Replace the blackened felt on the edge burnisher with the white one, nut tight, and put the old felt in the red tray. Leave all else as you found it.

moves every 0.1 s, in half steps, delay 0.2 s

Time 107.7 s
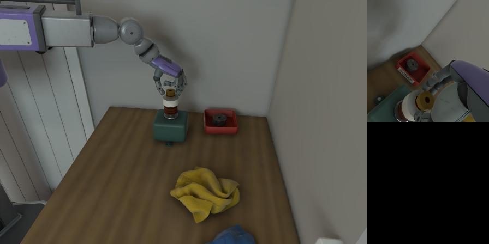C535 R494604445500600499598501521036t515522622i524573623m506573623r492531578l482532569e442551432

R500496498504388500500
R500498498504388500500
R500496498502388502500
R500496498502388502500
R500496498502388502500
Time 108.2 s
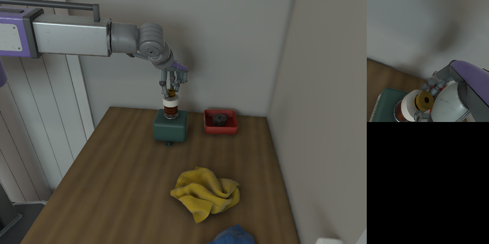C535 R494604445501600499539500592036t515522622i524573623m506573623r491531579l482532570e458551416

R500496498500388502500
R498496500500390502500
R498496500500388502500
R498496498500396502500
R498496498498432502500
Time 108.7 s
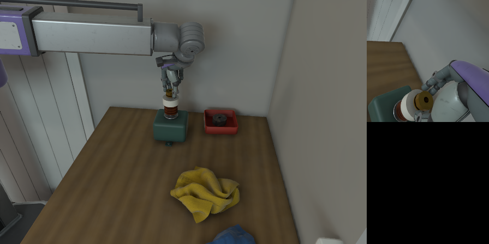C535 R494604445502600500447501585036t515522622i524573623m506573623r491531579l482532570e483551419

R498496498498470502500
hold
R498498500500500502500
R498498500
R498498500500504502500t500504500i500493500m500497500
